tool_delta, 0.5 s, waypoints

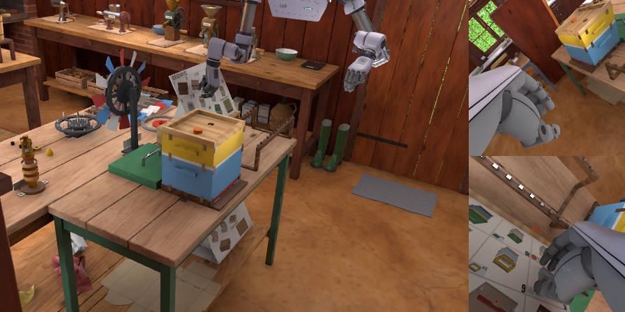R -97 680 1966, -63 74 21, 59 64 -49, 24, tips 15 27 124, 22 66 125, 5 66 125, -11 40 66, -27 37 59. L 540 554 1792, -7 99 -8, 66 10 75, 24, tips 15 -27 125, 22 -66 126, 5 -66 125, -11 -40 66, -27 -38 59. Base. Camera 962, 4 46 89, 100 -8 0

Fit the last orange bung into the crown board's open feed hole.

R512538546500499500500t500500500i500500500r500500500l500500500 L500500500500500500499t500500500i500500500m500500500r500499500l500500500 B500500500
